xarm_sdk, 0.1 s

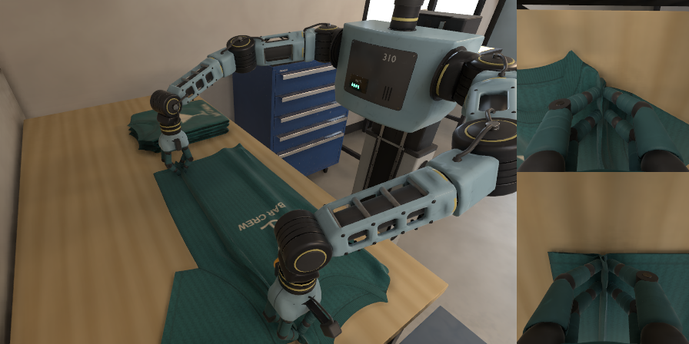R 596 -311 18, 0 0 -100, -100 0 0, 1, tips 18 -6 132, 19 11 131, -19 9 132, -19 -7 132. L 598 285 18, 0 0 -100, 100 0 0, 0, tips 19 7 132, 19 -9 131, -19 -7 132, -19 9 132. Base. Camera 795 478 546, -44 -69 -58, -84 54 0
right.set_servo_cartesian([596.1, -311.4, 17.8, -179.9, 0.3, -90.0])
right.set_gripper_position(4)
right.move_thumb(18.2, -6.1, 131.7)
right.move_index(18.6, 10.7, 131.4)
right.move_middle(-18.6, 9.4, 132.0)
right.move_ring(-18.6, -6.7, 132.5)
left.set_servo_cartesian([598.2, 285.2, 17.5, 179.9, 0.0, 90.0])
left.set_gripper_position(2)
left.move_thumb(18.6, 7.0, 131.5)
left.move_index(18.6, -9.4, 131.4)
left.move_middle(-18.6, -7.1, 131.9)
left.move_ring(-18.6, 9.0, 131.9)
base.move(0.0, 0.0, 0.0)

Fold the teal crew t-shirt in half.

right.set_servo_cartesian([593.6, -312.4, 23.7, -180.0, 0.1, -90.0])
right.set_gripper_position(0)
right.move_thumb(18.3, 20.7, 114.0)
right.move_index(18.6, -27.5, 103.9)
right.move_middle(-18.6, -28.9, 103.6)
right.move_ring(-18.6, 32.5, 101.9)
left.set_servo_cartesian([596.8, 286.0, 23.5, 180.0, -0.2, 89.9])
left.set_gripper_position(0)
left.move_thumb(18.6, -19.6, 114.7)
left.move_index(18.6, 28.4, 103.8)
left.move_middle(-18.6, 29.8, 102.9)
left.move_ring(-18.6, -29.4, 103.2)
